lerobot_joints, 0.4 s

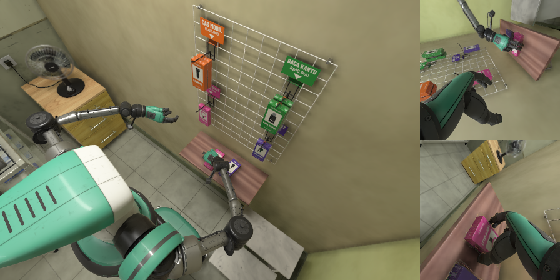R joints 65 32 -90 82 82 -31 -56, 525 -4 20, 42 2 -91, -4 100 1, 76, tips 15 1 125, 24 92 126, 7 92 126, -10 40 66, -22 39 60. L joints 102 93 -108 124 106 -18 -93, 488 270 265, 87 3 -50, -4 100 -1, 76, tips 15 -1 125, 23 -92 126, 6 -92 126, -10 -40 66, -21 -39 59. Torso joints 375. Base. Camera 101 -342 1131, 40 34 -85, 66 -75 1
{"right_j1.pos": 65.3, "right_j2.pos": 31.6, "right_j3.pos": -90.0, "right_j4.pos": 82.4, "right_j5.pos": 82.2, "right_j6.pos": -31.0, "right_j7.pos": -55.5, "right_grip.pos": 80, "right_thumb_x.pos": 14.8, "right_thumb_y.pos": 0.7, "right_thumb_z.pos": 124.6, "right_index_x.pos": 24.3, "right_index_y.pos": 92.0, "right_index_z.pos": 125.6, "right_middle_x.pos": 6.6, "right_middle_y.pos": 92.1, "right_middle_z.pos": 125.5, "right_ring_x.pos": -10.2, "right_ring_y.pos": 39.9, "right_ring_z.pos": 66.0, "right_little_x.pos": -21.6, "right_little_y.pos": 38.6, "right_little_z.pos": 59.8, "left_j1.pos": 101.6, "left_j2.pos": 93.2, "left_j3.pos": -108.0, "left_j4.pos": 124.5, "left_j5.pos": 105.8, "left_j6.pos": -18.5, "left_j7.pos": -92.9, "left_grip.pos": 79, "left_thumb_x.pos": 14.6, "left_thumb_y.pos": -1.2, "left_thumb_z.pos": 124.6, "left_index_x.pos": 23.5, "left_index_y.pos": -92.2, "left_index_z.pos": 125.6, "left_middle_x.pos": 6.2, "left_middle_y.pos": -92.4, "left_middle_z.pos": 125.6, "left_ring_x.pos": -9.7, "left_ring_y.pos": -40.4, "left_ring_z.pos": 65.9, "left_little_x.pos": -21.4, "left_little_y.pos": -39.1, "left_little_z.pos": 59.3, "t1.pos": 375.0, "forward.pos": 0.0, "left.pos": 0.0, "turn_left.pos": 0.0}

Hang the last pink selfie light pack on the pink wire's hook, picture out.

{"right_j1.pos": 65.3, "right_j2.pos": 31.7, "right_j3.pos": -90.0, "right_j4.pos": 82.5, "right_j5.pos": 82.2, "right_j6.pos": -30.9, "right_j7.pos": -55.6, "right_grip.pos": 71, "right_thumb_x.pos": 14.8, "right_thumb_y.pos": 4.7, "right_thumb_z.pos": 124.6, "right_index_x.pos": 23.3, "right_index_y.pos": 88.0, "right_index_z.pos": 125.6, "right_middle_x.pos": 6.6, "right_middle_y.pos": 87.1, "right_middle_z.pos": 125.5, "right_ring_x.pos": -10.3, "right_ring_y.pos": 39.9, "right_ring_z.pos": 65.9, "right_little_x.pos": -21.4, "right_little_y.pos": 38.6, "right_little_z.pos": 59.8, "left_j1.pos": 101.6, "left_j2.pos": 93.2, "left_j3.pos": -108.0, "left_j4.pos": 124.5, "left_j5.pos": 105.9, "left_j6.pos": -18.5, "left_j7.pos": -92.9, "left_grip.pos": 79, "left_thumb_x.pos": 14.9, "left_thumb_y.pos": -1.6, "left_thumb_z.pos": 124.5, "left_index_x.pos": 23.4, "left_index_y.pos": -92.0, "left_index_z.pos": 125.6, "left_middle_x.pos": 6.1, "left_middle_y.pos": -93.2, "left_middle_z.pos": 125.6, "left_ring_x.pos": -9.8, "left_ring_y.pos": -40.7, "left_ring_z.pos": 65.4, "left_little_x.pos": -21.5, "left_little_y.pos": -39.3, "left_little_z.pos": 59.5, "t1.pos": 375.0, "forward.pos": 0.0, "left.pos": 0.0, "turn_left.pos": 0.0}
